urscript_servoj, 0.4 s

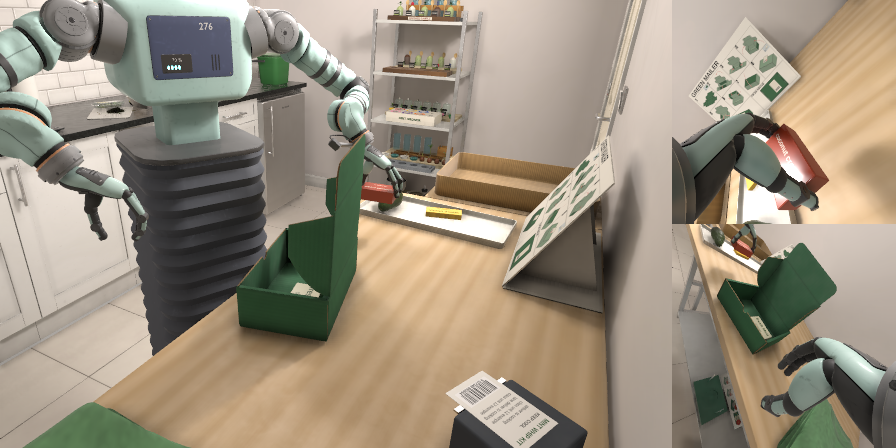R joints 24 65 -27 105 106 -67 -13, 435 -273 205, 3 5 -100, 53 85 6, 40, tips 13 13 104, 18 65 105, 4 66 105. L joints -1 59 -27 129 44 -102 113, 335 346 123, 0 0 -100, -83 -56 0, 81, tips 13 9 104, 18 -90 103, 3 -87 105. Torso joints 421. Base. Camera 1172 -385 528, -74 53 -41, 58 82 2
servoj([0.4200, 1.1275, -0.4717, 1.8263, 1.8547, -1.1761, -0.2289]) # right
rq_move(128) # right
set_thumb([0.013, 0.013, 0.104]) # right
set_index([0.018, 0.065, 0.105]) # right
set_middle([0.004, 0.066, 0.105]) # right
servoj([-0.0197, 1.0304, -0.4655, 2.2540, 0.7686, -1.7745, 1.9749]) # left
rq_move(0) # left
set_thumb([0.013, 0.009, 0.104]) # left
set_index([0.018, -0.090, 0.103]) # left
set_middle([0.003, -0.087, 0.105]) # left
set_torso([0.421])
set_base([0.000, 0.000, 0.0000])

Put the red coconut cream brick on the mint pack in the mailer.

servoj([0.4182, 1.1277, -0.4708, 1.8268, 1.8547, -1.1750, -0.2304]) # right
rq_move(127) # right
set_thumb([0.012, 0.013, 0.104]) # right
servoj([0.0944, 0.6828, -0.6102, 2.2887, 0.7667, -2.2414, 2.1733]) # left
rq_move(34) # left
set_thumb([0.013, -0.001, 0.106]) # left
set_index([0.018, -0.086, 0.105]) # left
set_middle([0.003, -0.079, 0.105]) # left
set_base([0.000, 0.000, -0.0005])
